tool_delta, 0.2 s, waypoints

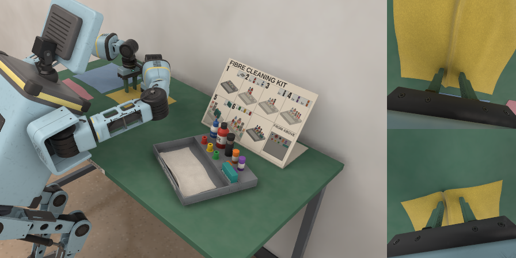R -132 907 1533, 0 100 0, -74 0 -67, 37. L -255 907 1670, 0 100 0, -73 0 -68, 36. Base. Camera 920, 3 56 83, 100 -6 0

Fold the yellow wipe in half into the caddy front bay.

R500499504500500500499 L499499504500500500499 B500500500
